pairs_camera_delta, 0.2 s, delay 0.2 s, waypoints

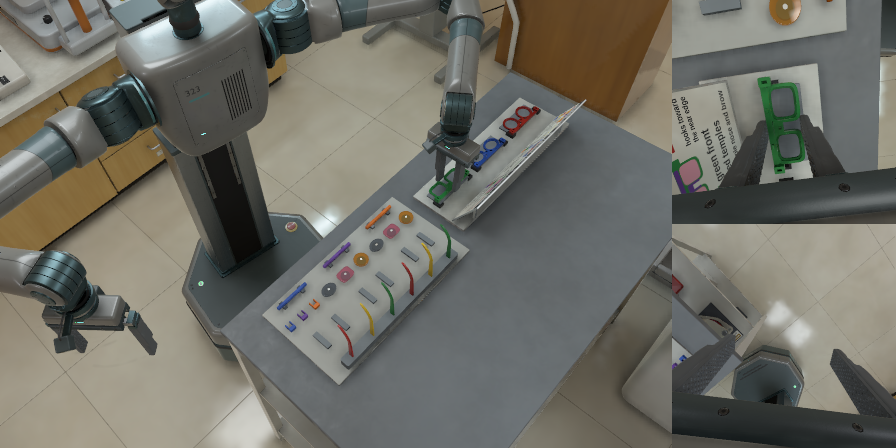R -419 233 1159, 7 57 82, -100 -1 9, 128. L 297 -114 1608, 6 58 81, -72 -54 44, 43. Base. Camera 1316, -7 -58 -81

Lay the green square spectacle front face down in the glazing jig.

R: position x=+0 y=+0 z=+0 | L: position x=+7 y=-3 z=+14 rotation rx=-0.2 ry=+0.0 rz=-0.2 grip=-10 | base forward=+0 left=+0 turn_left=+0.0
